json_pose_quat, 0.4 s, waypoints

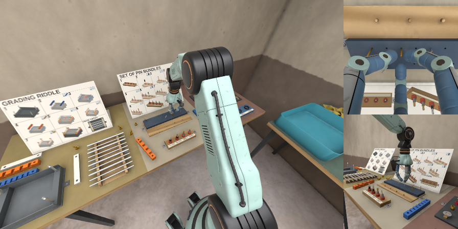R 499 -219 79, 0 0 -100, 65 76 0, 13, tips 0 -15 147, 13 7 146, -13 7 147. Base. Camera 39 160 638, 56 -44 -71, -62 -79 0
{"arm": {"position": [0.499, -0.219, 0.079], "rotation": [0.001, 0.344, 0.939, 0.000], "gripper": 0.013, "thumb": [0.000, -0.015, 0.147], "index": [0.013, 0.007, 0.146], "middle": [-0.013, 0.007, 0.147]}, "base": [0.000, 0.000, 0.000]}

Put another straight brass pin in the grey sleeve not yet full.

{"arm": {"position": [0.506, -0.220, 0.054], "rotation": [0.002, 0.344, 0.939, 0.004], "gripper": 0.014, "index": [0.013, 0.007, 0.147], "middle": [-0.012, 0.007, 0.147]}}
